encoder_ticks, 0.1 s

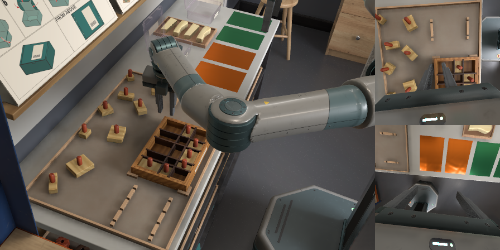R joints 106 45 -85 122 -72 98 -101, 482 -202 261, 0 0 -100, 0 -100 0, 128. L joints 88 46 -90 90 96 -78 -38, 668 259 97, 3 -22 -98, -99 -16 0, 29. Torso joints 639. Base. Camera 251 1202 953, 25 -70 -66, -91 -40 8
3254,2564,1082,3438,1232,3160,894,128,3049,2571,1022,3073,3144,1157,1619,29,639,0,0,2048

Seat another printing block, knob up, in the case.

3254,2565,1082,3438,1232,3160,894,128,3031,2531,1038,2993,3127,1237,1761,29,639,0,0,2048
